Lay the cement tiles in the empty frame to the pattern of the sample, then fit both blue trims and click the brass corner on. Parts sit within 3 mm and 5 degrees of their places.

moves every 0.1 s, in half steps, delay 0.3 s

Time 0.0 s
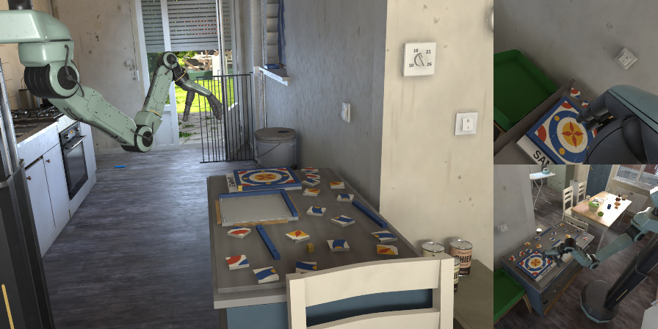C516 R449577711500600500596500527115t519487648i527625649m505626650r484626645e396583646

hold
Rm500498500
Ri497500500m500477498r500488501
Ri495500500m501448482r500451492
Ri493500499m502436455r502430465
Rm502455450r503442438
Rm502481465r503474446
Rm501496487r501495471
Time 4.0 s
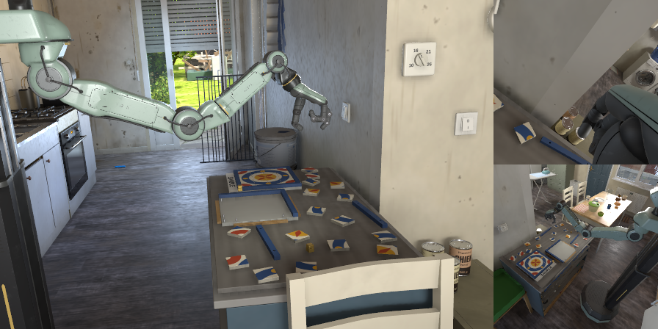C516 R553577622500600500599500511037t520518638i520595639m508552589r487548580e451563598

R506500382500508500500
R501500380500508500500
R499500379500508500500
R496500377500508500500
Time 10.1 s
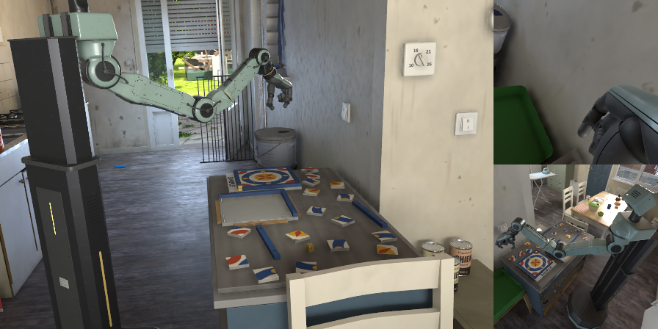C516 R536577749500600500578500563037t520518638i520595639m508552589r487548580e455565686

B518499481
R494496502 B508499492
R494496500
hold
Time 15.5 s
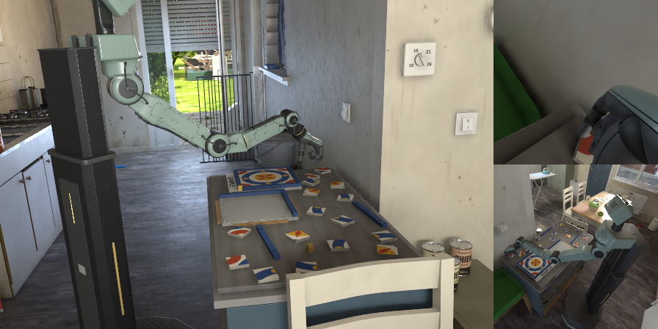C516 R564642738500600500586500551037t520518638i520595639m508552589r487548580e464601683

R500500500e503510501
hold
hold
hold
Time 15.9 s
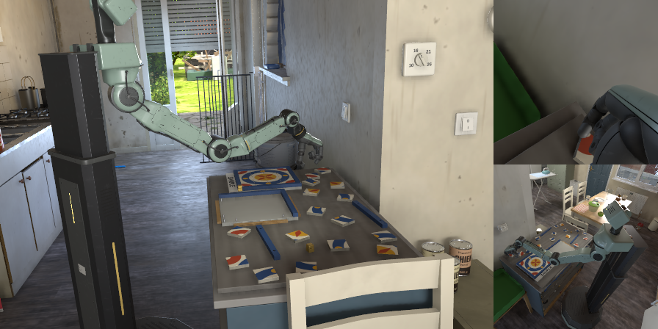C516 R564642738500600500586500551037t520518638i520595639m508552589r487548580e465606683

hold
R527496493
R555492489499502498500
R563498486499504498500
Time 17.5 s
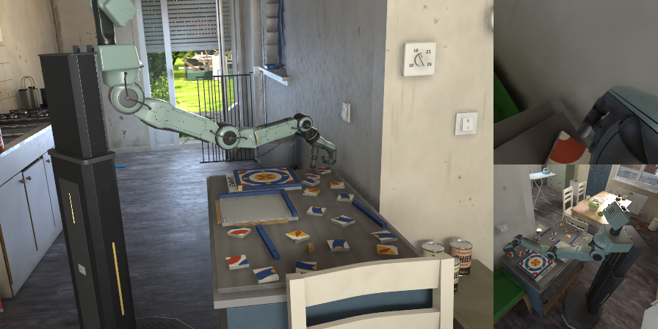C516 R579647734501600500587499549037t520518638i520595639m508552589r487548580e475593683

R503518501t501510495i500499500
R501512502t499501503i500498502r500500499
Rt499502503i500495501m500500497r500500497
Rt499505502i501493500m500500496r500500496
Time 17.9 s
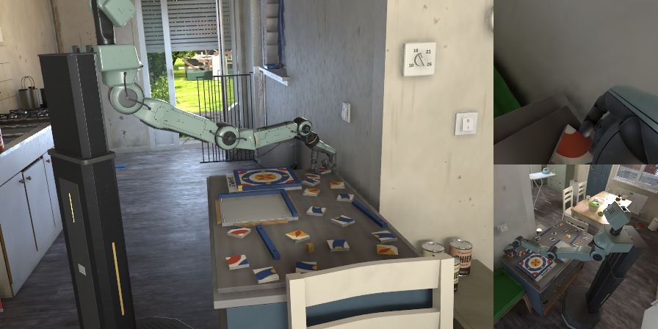C516 R579650734501600500587499549031t522522630i522591631m508552589r487548580e474593683

Ri501492499r500500496
Rt500507499i501492497m500500496r500500496
Rm500500496r500500497
Rm500500496r500500497
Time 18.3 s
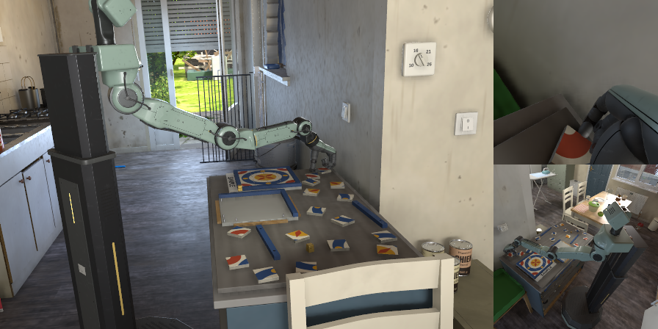C516 R579650735502600501587498548031t521522632i521591633m508552586r487548576e474593683

R499510498m500500496r500501497
R499496498
R497478499m500500496r500501497
R487458500
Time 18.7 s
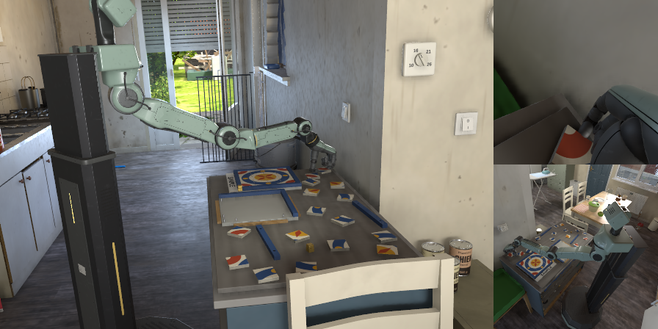C516 R579650735501600501587499548031t521522631i521591632m508553581r487549572e475593683

R473448500500502500500
R454456500498506501500m500501498r499501498
R444466501499506503500
R435476502499506503500
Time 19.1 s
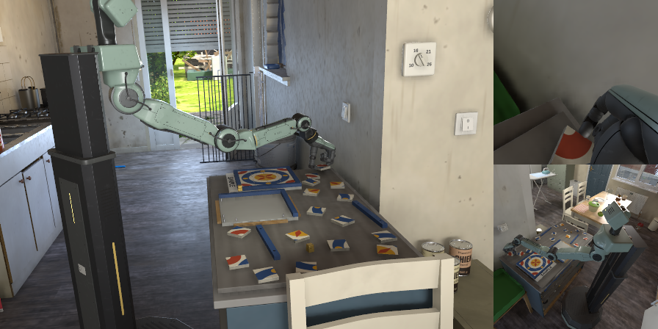C516 R577644734501600501587499548031t521522632i521591632m508553577r487550569e473595683

R425484501499508503500
R412496501499510503500
R403500498499510503500
R396500496499512503500
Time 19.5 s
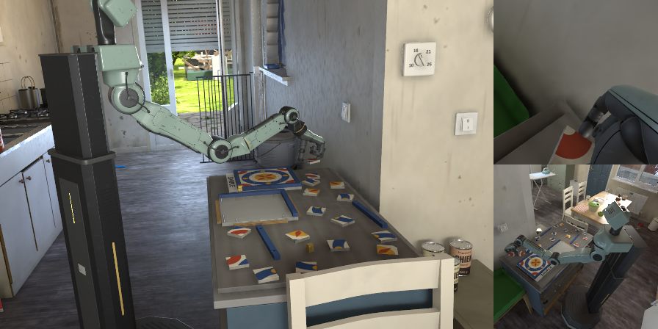C516 R564637735501600500590499544032t521522632i521591632m508554576r486551567e466606683

R394502492499512503500
R396502485499510503500
R402502481499510503500
R410500476499510503500
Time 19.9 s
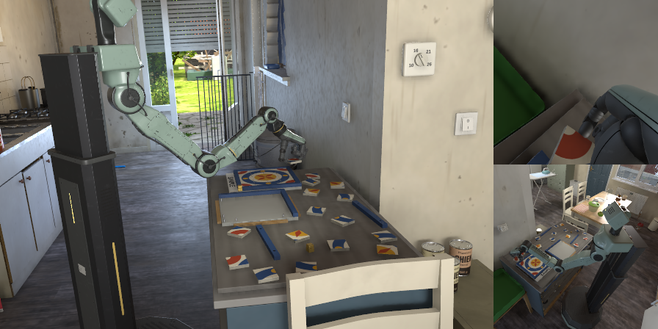C516 R543637734501600500593499536032t521522632i521590632m508554576r486551567e452620682

R418500467499510503500
R426500461499510503500
R437502453499510503500
R446502448499508503500
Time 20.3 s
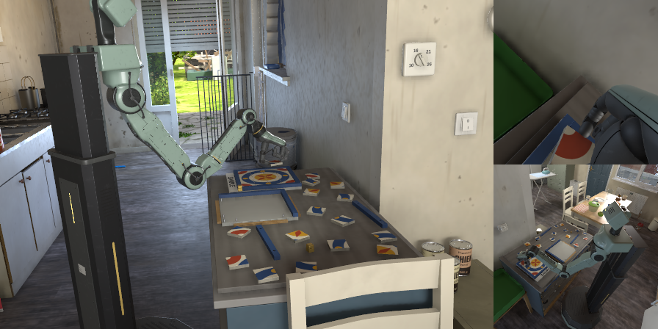C516 R522637729502600500596498529032t521522632i521590632m508554576r486551567e438631679

R456500441499508503500
R463500432499508503500
R474500424499506503500
R484502417499506503500
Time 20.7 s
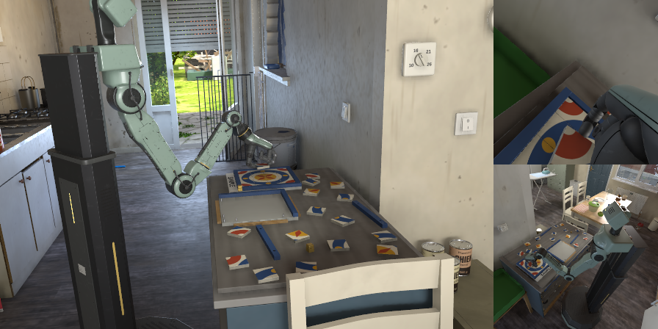C516 R509637718501600500598499522032t521522632i521590632m508554576r486551567e427638674

R492502410499506503500
R499500404499506503500
R506500399
R511500396498504501500
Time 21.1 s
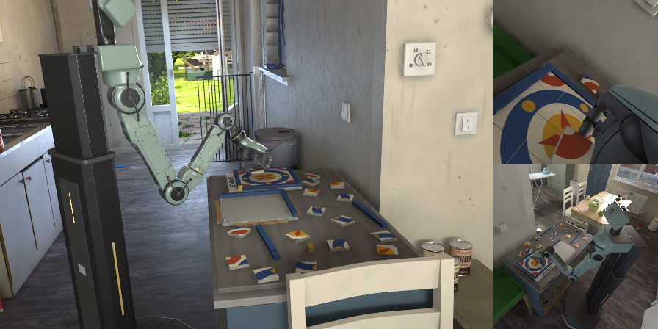C516 R504637701501600500599499517032t521522632i521590632m508554576r486551567e421641666

R517500390498504501500
R522500386500504500500
R523504390500504500500
R525512400
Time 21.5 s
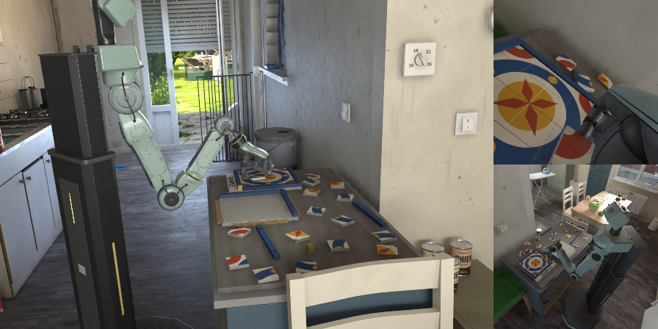C516 R505637679500600500599500514032t521522632i521590632m508554576r486551567e419643658

R520516420497502499500t502507498i501494499r500501500
R513516448
R506514473
R503506491
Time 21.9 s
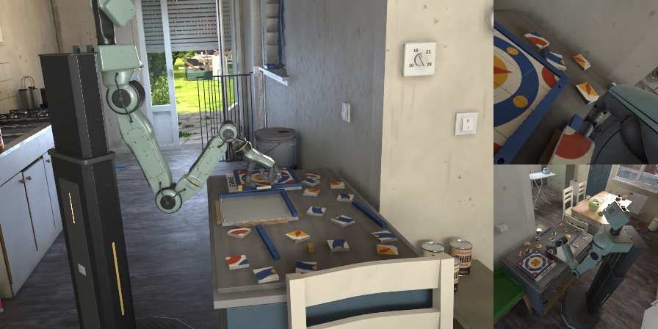C516 R510639656500600501599500512032t521522632i521590632m508554576r486551567e421643649

hold
hold
R500512500499500498500
R499526498501500496500
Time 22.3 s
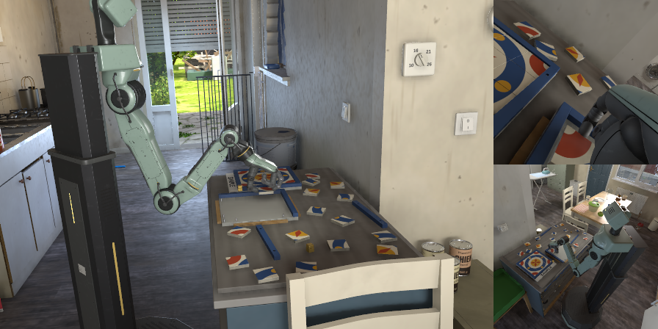C516 R511641650500600500599500512031t522522632i522591633m508554576r486552567e420643647

R499526498501500496500
R500518500
R499510504
R498506507t500505499i501495499
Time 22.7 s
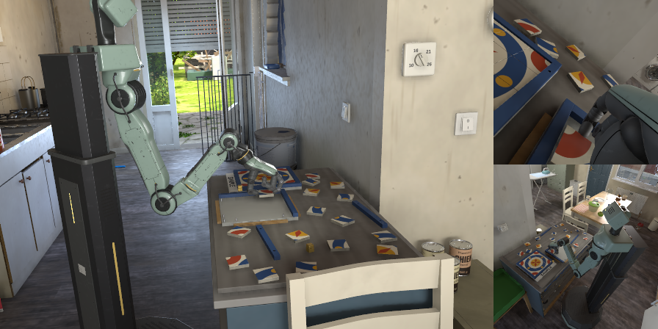C516 R512645650502600500599498512031t522522632i522591633m508554576r486552567e417644647

R499498504t500502500i500498500
R501494502t500500501i500500501
R501492502t500499502i500500502
R500492500501500497500t499499502i500501502
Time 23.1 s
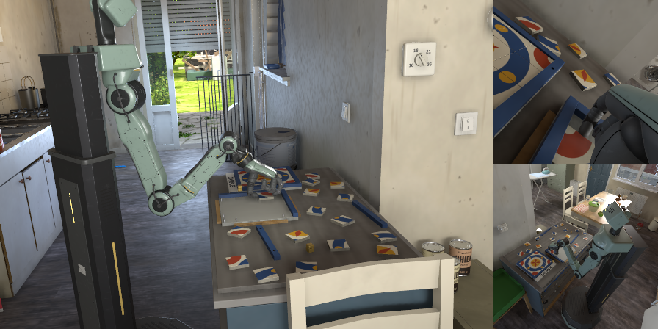C516 R511647651503600500599497512032t522522631i522591633m508554576r486552567e414645648

R497490497501500485500t500499503i500501503
R496490493502502474500t499499503i499502504m500500501r500500501
R501492496502502474500t499499502i499502503m500499505r500498504
R511494501502500480500t499498502m500498508r500499506
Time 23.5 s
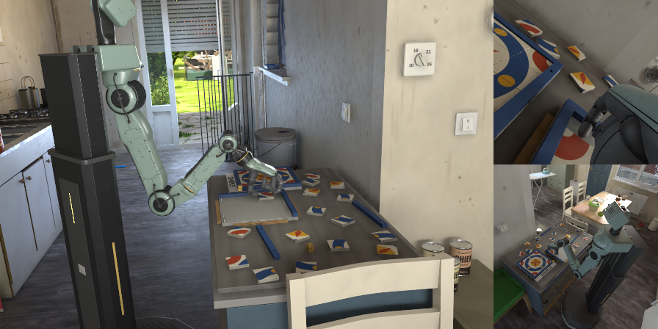C516 R512645651505600501599495512034t521520634i521592635m508554576r486552567e415645648

R524498503m500498509r501499506
R533500504m500500507r501499506
R535500505
R531500505m500501501
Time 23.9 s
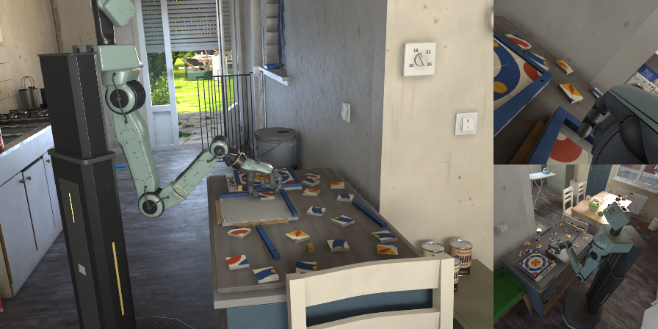C516 R514643650521598502597479511036t520518637i520595639m508552582r486550572e405647648

R522502503
R513500502
hold
hold
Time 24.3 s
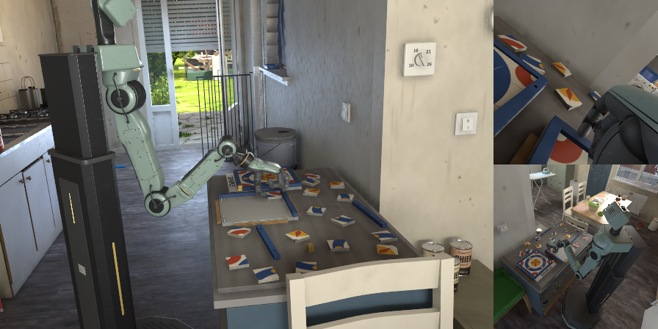C516 R521643651521598502597479511037t520517637i520595639m508552587r487549577e411646648

R502502499
Rt500501500
R500500500
R498490501
R496480499
R496482499t500501500
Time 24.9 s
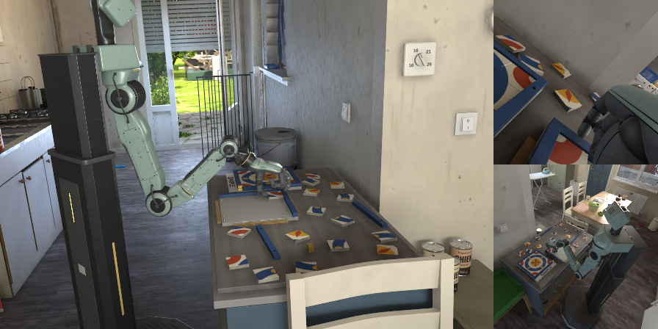C516 R522643651521598502597479511038t520517638i520595639m508552587r487549577e413645648

Rm500500501r500499501
Rm500500502r500499502
Rm500500502
Rr500500502
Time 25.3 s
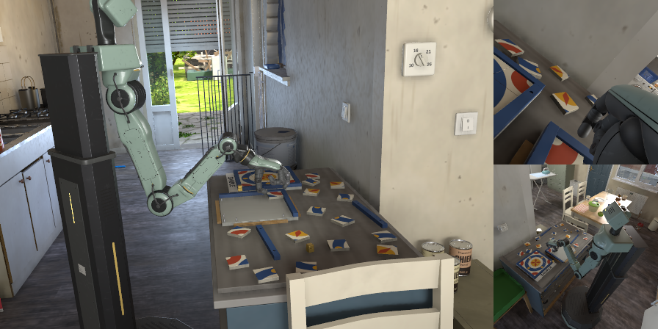C516 R521640651521598502597479511037t520518638i520595639m508552587r487549577e414645648

Rm500500501
R500502500e490492501
Re484484501
Re480480502
Re477476501
Re475470502
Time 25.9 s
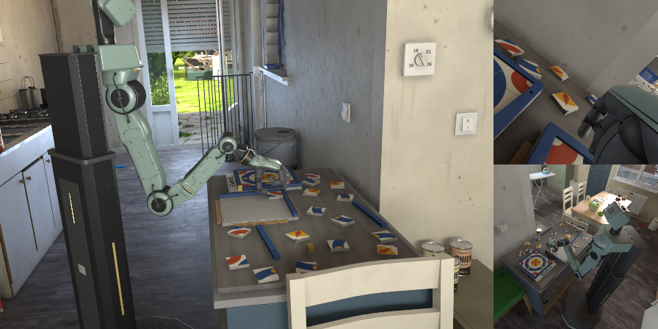C516 R521640651521598502597479511037t520518638i520595639m508552589r487548580e413644648

Re475468502
Re473466502
Re475464502
Re475464502
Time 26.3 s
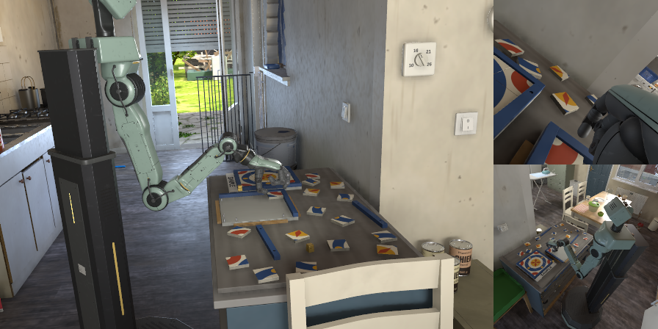C516 R521640651521598502597479511037t520518638i520595639m508552589r487548580e409639648

Re478466503
Re482468502
Re484472501
R500498500e488476502
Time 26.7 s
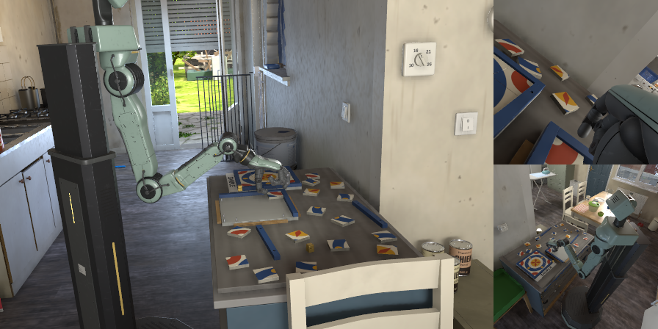C516 R521640651521598502597479511037t520518638i520595639m508552589r487548580e404631648

Re492482501
hold
hold
hold
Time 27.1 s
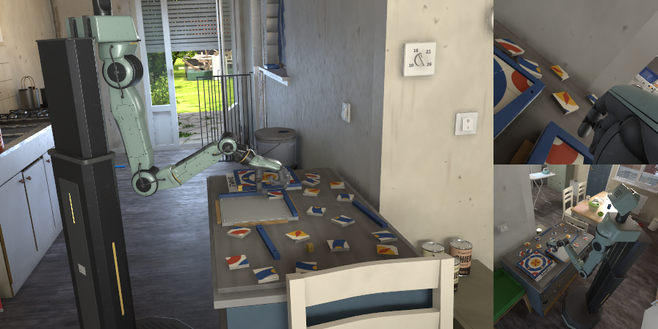C516 R521640651521598502597479511037t520518638i520595639m508552589r487548580e401624649

hold
R514486498500504506500
R533474498500508515500
R560480498500512519500
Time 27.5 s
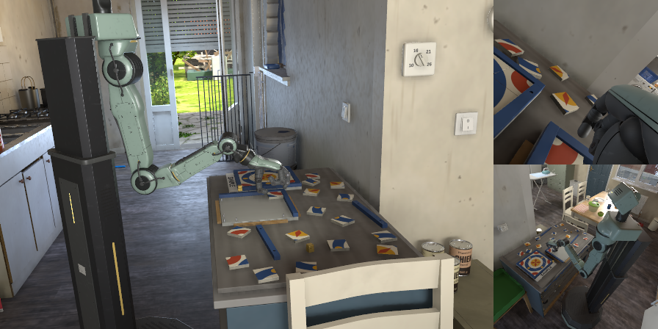C516 R521640651521598502597479511037t520518638i520595639m508552589r487548580e401623649

R584492494498516520500
R601498493500520519500
R607498493501522516500
R611496492499522511500
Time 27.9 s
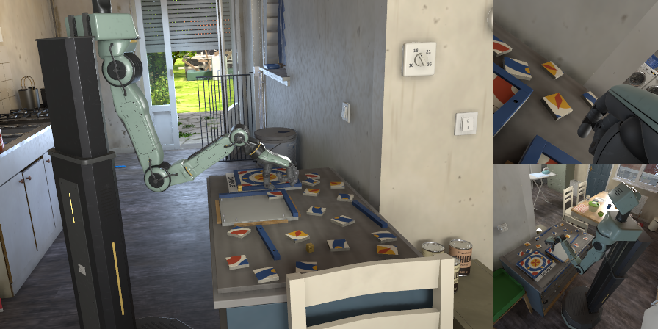C516 R530637650511599501599489504037t520518638i520595639m508552589r487548580e413621648

R613496491499524503500
R609498492499522498500
R601500493499520496500
R592502493499520496500
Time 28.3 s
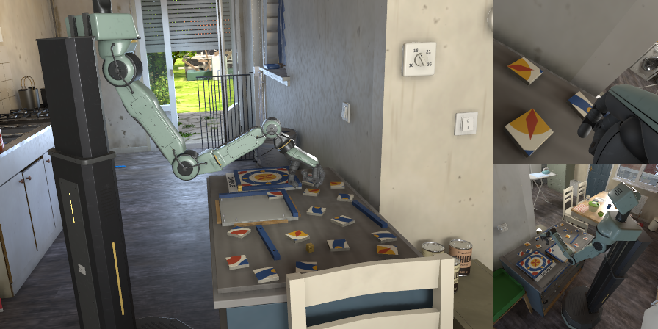C516 R553637649499600500599501488037t520518638i520595639m508552589r487548580e440611649

R580506495499518496500
R570512494499514496500
R557516494499512498500
R541516497499510498500
